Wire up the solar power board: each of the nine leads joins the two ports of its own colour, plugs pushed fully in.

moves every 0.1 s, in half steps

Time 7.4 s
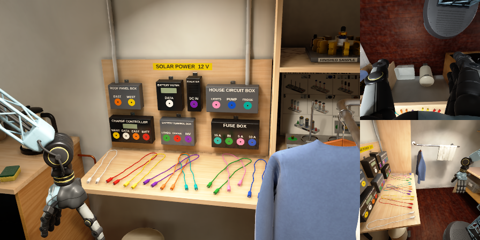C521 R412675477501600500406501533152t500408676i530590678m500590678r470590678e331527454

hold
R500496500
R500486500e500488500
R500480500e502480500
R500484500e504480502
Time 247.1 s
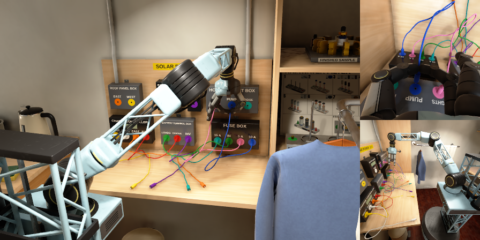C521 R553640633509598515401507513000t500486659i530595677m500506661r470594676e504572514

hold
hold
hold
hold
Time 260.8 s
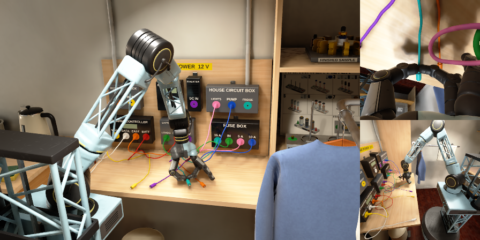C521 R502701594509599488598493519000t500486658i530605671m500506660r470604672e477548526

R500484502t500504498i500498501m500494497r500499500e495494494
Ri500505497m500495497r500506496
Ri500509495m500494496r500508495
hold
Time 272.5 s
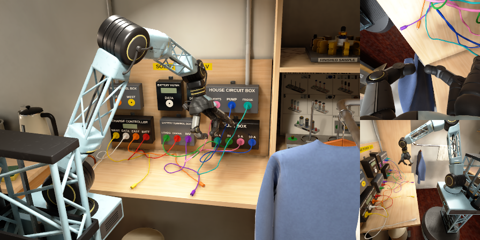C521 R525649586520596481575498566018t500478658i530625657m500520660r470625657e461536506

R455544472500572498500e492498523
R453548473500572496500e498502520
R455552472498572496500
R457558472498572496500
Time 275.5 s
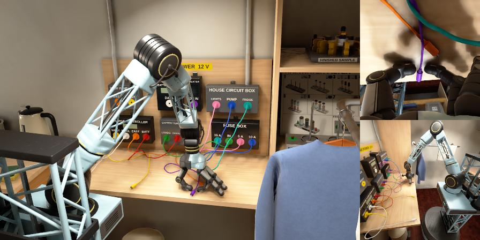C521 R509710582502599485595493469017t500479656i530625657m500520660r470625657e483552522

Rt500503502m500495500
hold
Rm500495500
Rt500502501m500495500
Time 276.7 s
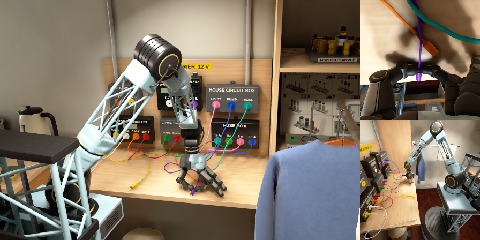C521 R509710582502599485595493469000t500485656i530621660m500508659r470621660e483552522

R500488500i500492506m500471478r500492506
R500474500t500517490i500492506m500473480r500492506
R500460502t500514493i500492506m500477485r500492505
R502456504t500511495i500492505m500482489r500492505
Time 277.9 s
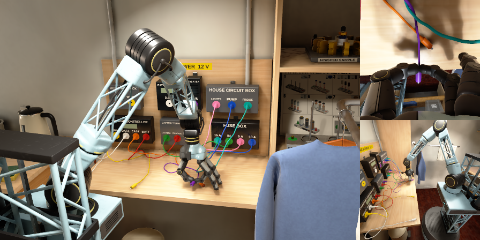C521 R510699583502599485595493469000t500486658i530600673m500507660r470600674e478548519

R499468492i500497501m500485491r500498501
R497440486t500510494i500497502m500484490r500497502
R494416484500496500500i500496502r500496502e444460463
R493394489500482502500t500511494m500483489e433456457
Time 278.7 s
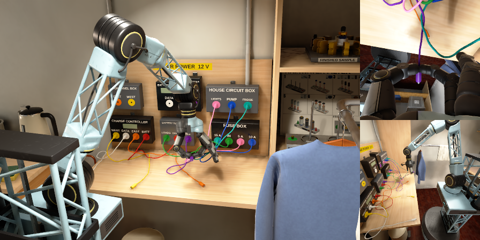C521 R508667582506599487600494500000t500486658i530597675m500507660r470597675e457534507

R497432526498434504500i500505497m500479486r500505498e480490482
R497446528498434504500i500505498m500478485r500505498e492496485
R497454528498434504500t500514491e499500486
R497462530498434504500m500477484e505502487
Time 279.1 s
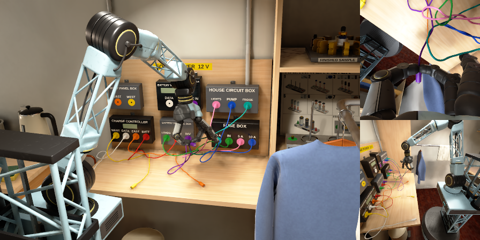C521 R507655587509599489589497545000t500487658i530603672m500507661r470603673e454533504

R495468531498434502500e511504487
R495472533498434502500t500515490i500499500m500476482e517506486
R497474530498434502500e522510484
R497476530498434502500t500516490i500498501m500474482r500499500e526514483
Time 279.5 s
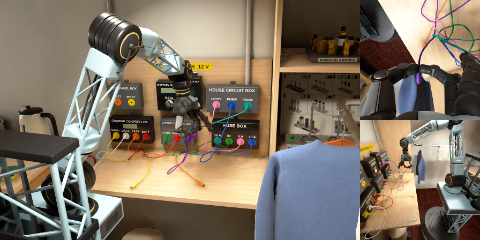C521 R506649594512599492560499580000t500487658i530602672m500507661r470603672e457534501

R497478532498434502500e533516485
R497480534498434502500t500517489i500498501m500473480r500498501e537518486
R498482536498434500500e541520488
R498484536500434500500t500518488i500498501m500472478r500498501e545524489
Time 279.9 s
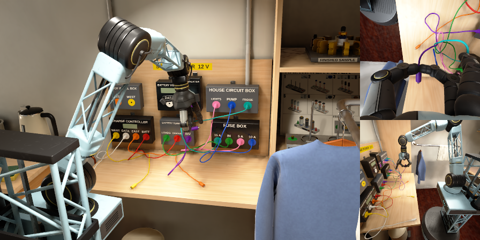C521 R506644600513599497518501598000t500487658i530600674m500507661r470602673e464538498

R498486536498434500500e549528491
R498488536498434500500t500519487i500498501m500471477r500497501e552530495
R498488538498434500500t500517489m500473480e552534499
R498488540498434500500t500515490i500501500m500476483r500501500e552536501
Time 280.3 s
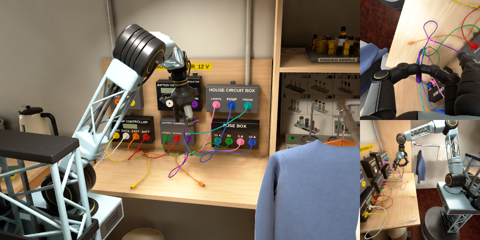C521 R505642608514599502471502596000t500487658i530599674m500507661r470598674e474543497

R498490542498436500500e555540504
R499492544500436498500t500514492i500503498m500478485r500504498e555540510
R501492548500434498500i500503498r500503498e556542514
R501494550500434498500e555546523
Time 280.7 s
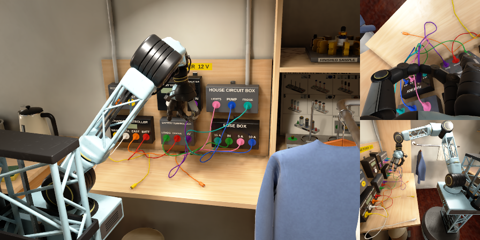C521 R505640617512599507432503573000t500487659i530601673m500507661r470602673e485552499

R504498556498434498500e555550531
R505500564498434496500t500515491i500502499m500477484r500502499e555552543
R508504574500436496500
R511510585500448498500t500516490i500501500m500476482r500501500
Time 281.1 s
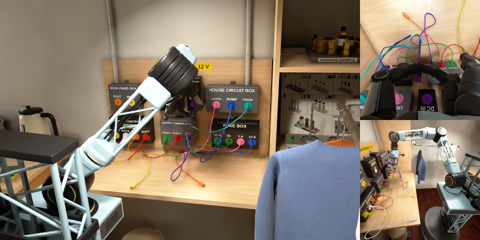C521 R506640630510599510407506535000t500487659i530604672m500507662r470604672e496562507

R513514587500462498500
R511514569500480498500t500516489i500498501m500474481r500498501e520534562
R508510543502492498500e510522537
R506504519t500517488m500473479r500497501e504510516
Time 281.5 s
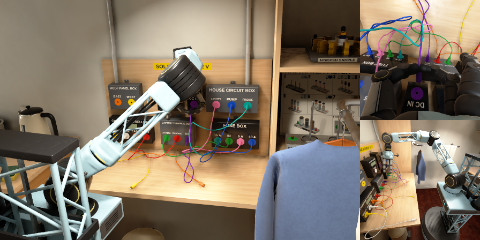C521 R509642644508599511402506517000t500487659i530602673m500507662r470603672e501570520

R503500510t500516489i500497502m500474481r500496502e501502506
Rt500513492i500493503m500479486r500493503e500500502
Rt500511493m500482488r500493503
Ri500495502
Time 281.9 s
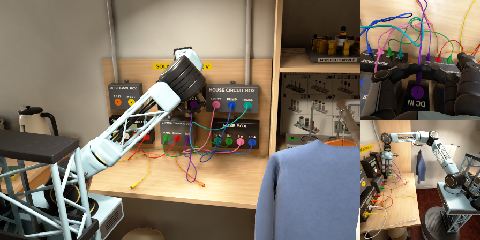C521 R509643645509599512402507518000t500487659i530597675m500507662r470597675e501570521

Ri500498501
hold
hold
R501494512500502500500
R504490524498502498500
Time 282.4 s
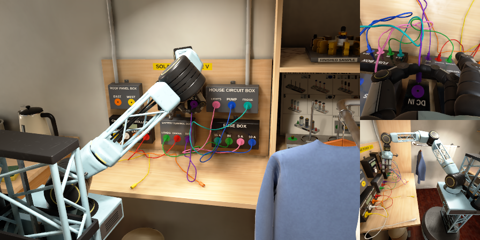C521 R509642646509599512402507518000t500487659i530595676m500507662r470595676e501570521

R505490530
R505494526
R504496520498502500500
R504498518
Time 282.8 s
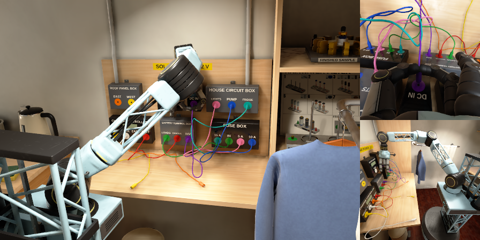C521 R510641651509599510402507519000t500487659i530595676m500507662r470595676e500571528

R504500518500500500500
R501500514
hold
R498500504
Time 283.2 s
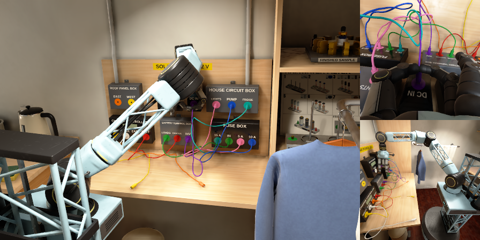C521 R511641653509599510402507519000t500487659i530595676m500507662r470595676e500572530

Rt500513491m500479485
Rt500515490m500476483
Rt500517488m500473480
Rt500519487m500471477
Rt500521485m500468474
Rt500522484m500467472
hold
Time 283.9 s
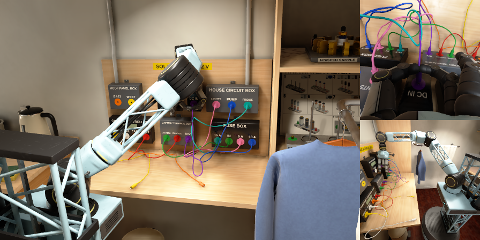C521 R511641653509599510402507519000t500487659i530595676m500507662r470595676e500572530

R498496504502500500500
R496492504506498499500
R497486506508496497500e505500485
R495484507510496497500
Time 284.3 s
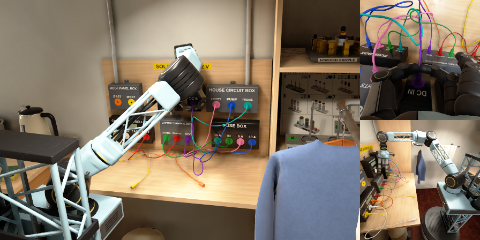C521 R511640653510599513402508518000t500487659i530595676m500508662r470595676e501572529

R493484511510496499500
R493482513510496499500
R496484517
R498488516506498499500
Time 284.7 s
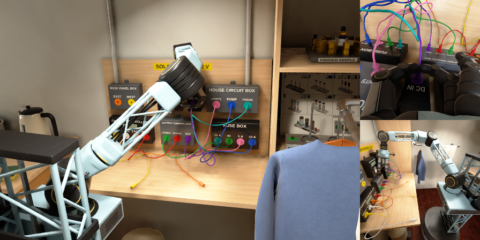C521 R510638655510598517402507517000t500486660i530595676m500508662r470595676e501571527

R498492516
R499494514
R500494516
hold
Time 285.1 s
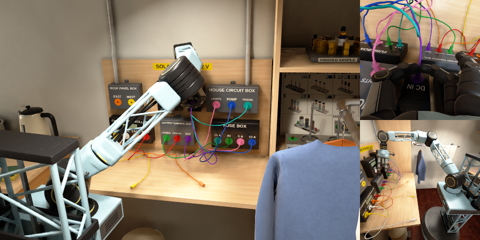C521 R510638655510598518402507517000t500486660i530595676m500508662r470595676e501572527

R500494516
hold
hold
R500494518
R500494520
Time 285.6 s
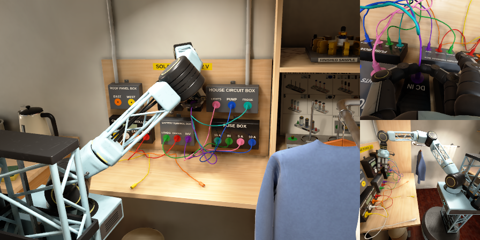C521 R510638655510598518402507517000t500486660i530595676m500508662r470595676e501572527

hold
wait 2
R497496514t500521484i500503499m500469475r500503499
R497496508t500510491i500514493m500485487r500514493
R496496504t500497497i500521487m500504496r500519490
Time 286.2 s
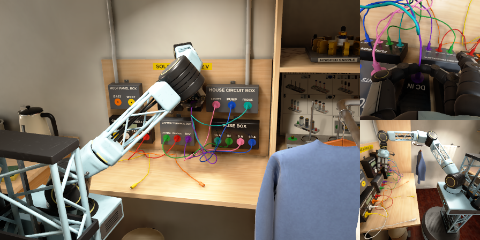C521 R510638655510598518402507517000t500486660i530599675m500508662r470598674e501571527

R496496500t500492498i500524484m500512498r500522486
R495486494t500492498i500516489m500514499r500518487
R494478484t500493499i500510492m500511501r500513490
R493470471t500497500i500505496m500504501r500507494
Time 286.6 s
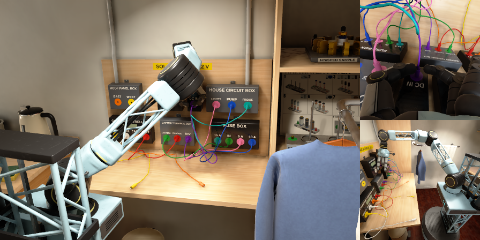C521 R509636654510598519402507516018t500478658i530623659m500520660r470622659e500570525

R486464459500502500500e490476461
R464460443500514500500t500501500i500505496e476460446
R439466434502530502500i500502498m500499500e457444438
R415486440502548502500e436428448
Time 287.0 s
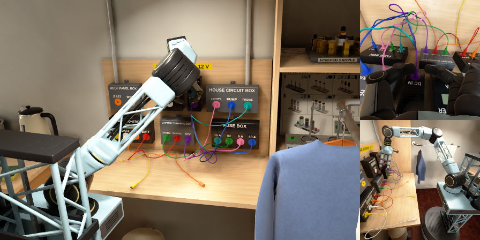C521 R503629643512597519404507526019t500478658i530624658m500520660r470624657e495562514

R399508454502562504500i500501499e421424472
R392526471502570504500e411424497
R391534477502572502500i500503497e407430512
R393538481504572502500
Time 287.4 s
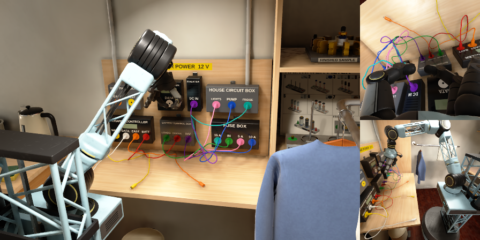C521 R482633636519597515425504566018t500478658i530623659m500520660r470625657e478546512

R394542485504572502500
R396544486502574502500
R396544488502572500500e417464553
R403544492502568500500e435478553
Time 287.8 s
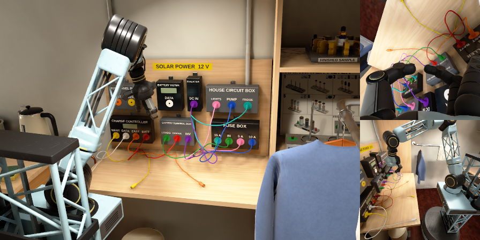C521 R461641633525597506467502594018t500478658i530622659m500520660r470625657e458536521

R409542491504564500500i500504496e449488551
R415540493504562500500
R417542492502558500500
R417542492502558500500
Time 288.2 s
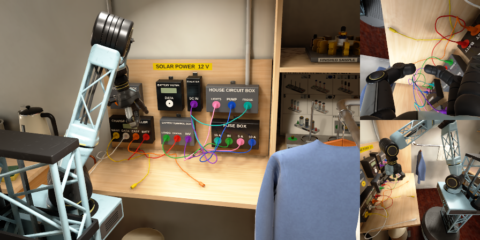C521 R444650631526596497511500599018t500478658i530622659m500520660r470625657e448534531

R417544494502558500500e482510558
R415544493502560498500e486514562
R413548493502562498500e487518566
R409552491502566498500e481520566
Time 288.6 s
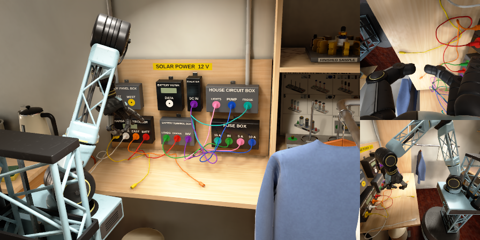C521 R427659630525596488550498586018t500478658i530622659m500520660r470625657e444537543

R402558490500570498500e479524570
R400562486500572498500e477526571
R398564484500572498500e475526569
R400568482500572496500e472526565
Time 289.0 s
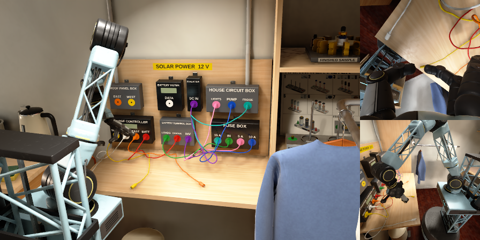C521 R406672627518596477585497552018t500478658i530622659m500520660r470625657e439542558

R401572478500572496500e472528563
R404580470500570496500e472528559
R418578462500560496500e475524549
R439576456498544498500
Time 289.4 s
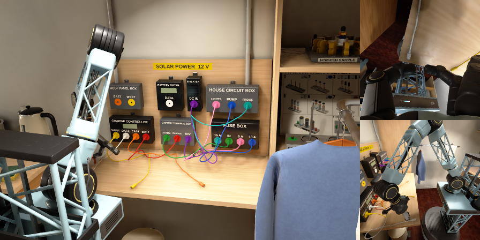C521 R387687621508595470600493507018t500478658i530622659m500520660r470625657e433547570

R464560461500526500500
R483540470
R494520481
R499510488500500500500
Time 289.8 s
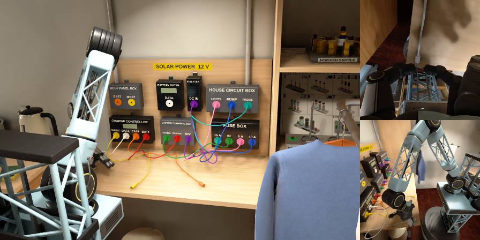C521 R382696615505595469600493496018t500478658i530622659m500520660r470625657e431549574

hold
R500502498
hold
hold
hold
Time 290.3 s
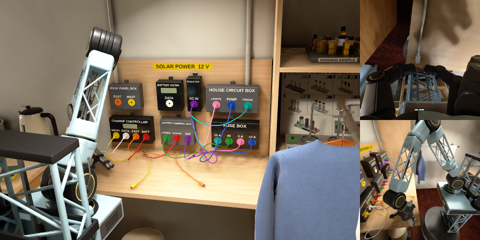C521 R382697614505595469600493496018t500478658i530622659m500520660r470625657e431549574

hold
R502506504506500501500
R501516508512500501500
R501530512518500500500
R498540516524498498500
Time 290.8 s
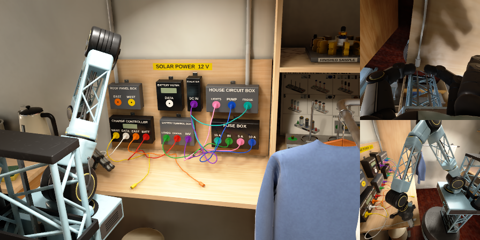C521 R382700616505597475600494495018t500478658i530622659m500520660r470625657e430549574

R497542512520498498500e484500506
R497536506514500501500
R502530502
R502522500504500500500
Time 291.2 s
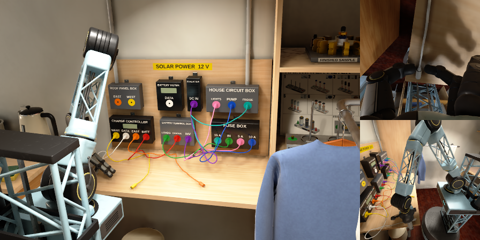C521 R382708618505599485600494495018t500478658i530622659m500520660r470625657e428550576

R500512498
hold
R500502500
hold
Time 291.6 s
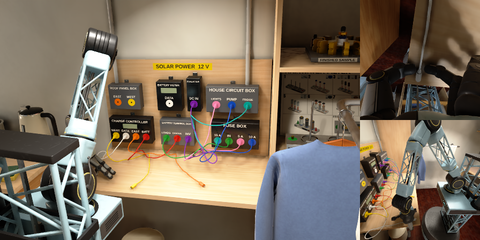C521 R382710618506599486600494495017t500479657i530622659m500520660r470625657e427550576

Rt500502501i500503498m500496500
Rt500504501m500495500
Rm500495500
Rm500495500
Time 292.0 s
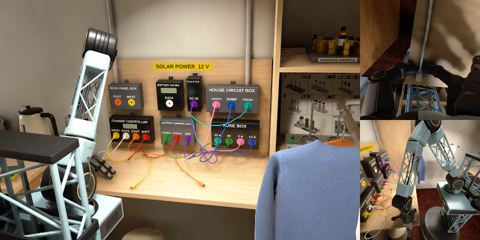C521 R381710618506599486600494495009t500482657i530624657m500515660r470625657e427550576

Rt500503501m500495500
Rt500503501m500495500
R504502500t500503501m500495500
Rt500504500m500495500
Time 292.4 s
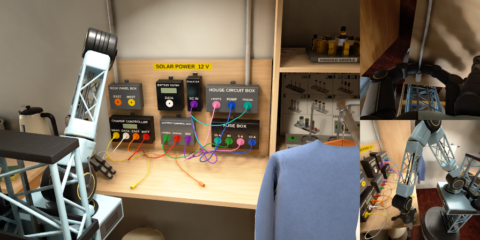C521 R382709618506599486600494495002t500485658i530625657m500510660r470625657e427550576

Rt500504500m500495500
Rt500499500m500499499
Rt500507496i500497503m500487492r500497503
Rt500515491i500493506m500476483r500493506
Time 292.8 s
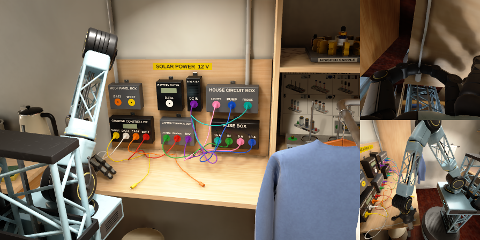C521 R382710618506599486600494495000t500486657i530624658m500508660r470624658e427550576

R500502500t500520486i500493506m500469475r500493506
Rt500518488i500492506m500472478r500492506
R498494500t500516491i500492506m500475482r500492506
R500484500t500513493i500492506m500479486r500492506
